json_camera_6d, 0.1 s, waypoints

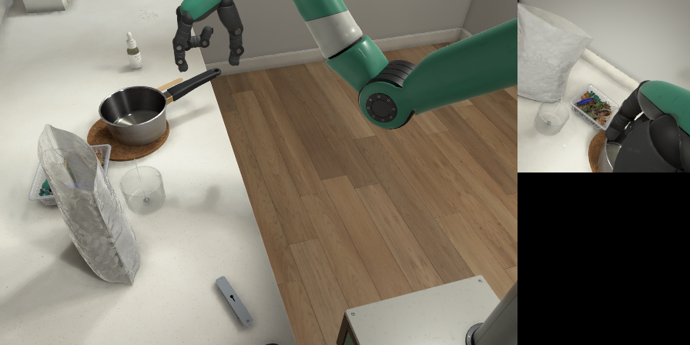R -100 -222 851, -3 74 68, -95 18 -24, 55, tips 22 7 153, 21 109 154, 8 54 93. Camera 693, -1 -70 -71
{"arm": {"position": [-0.100, -0.222, 0.851], "rotation": [0.296, 0.652, -0.698, -0.955, 0.177, -0.239], "gripper": 0.055, "thumb": [0.022, 0.007, 0.153], "index": [0.021, 0.109, 0.154], "middle": [0.008, 0.054, 0.093]}}

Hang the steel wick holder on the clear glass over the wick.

{"arm": {"position": [-0.090, -0.167, 0.837], "rotation": [0.332, 0.618, -0.712, -0.943, 0.198, -0.268], "gripper": 0.039, "thumb": [0.023, 0.018, 0.144], "index": [0.023, 0.096, 0.141], "middle": [0.008, 0.054, 0.093]}}
